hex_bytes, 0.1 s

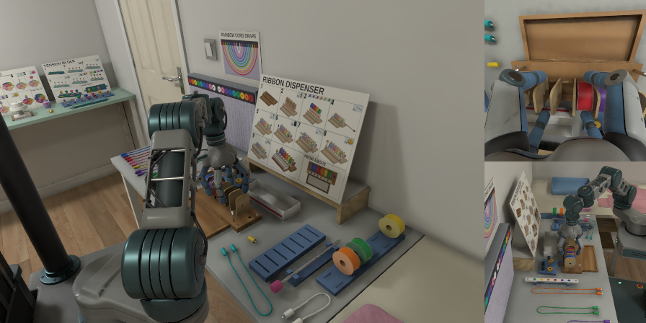R -101 542 852, 8 99 -10, 15 8 99, 97, tips 0 -58 157, 58 0 158, 0 58 158, -58 0 157. Base. Camera 605, -4 46 89, 100 9 0

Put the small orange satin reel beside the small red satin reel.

7F97FA7B4800800800639800800800800800800800800800800800800800800800
